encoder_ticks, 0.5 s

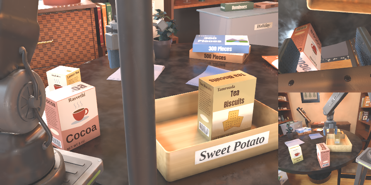R joints -7 19 113 0 48 37, 391 -1 967, 0 0 -100, -51 -86 0, 94. Camera -286 -339 1224, 83 38 -40, 40 -92 -5
1967,2263,3335,2047,2591,2474,94

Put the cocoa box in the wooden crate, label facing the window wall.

1743,2207,3422,2052,2562,2608,94
